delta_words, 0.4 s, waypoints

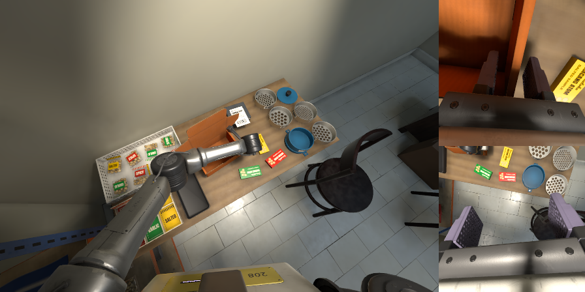R 449 226 169, -40 83 39, 67 -3 74, 94. L 97 734 283, -19 94 28, 83 0 55, 37. Base. Head -5 69. Camera 796, 0 93 37, 100 0 0

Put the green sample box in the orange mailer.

R right 0 L up 104 open 29 B500500500
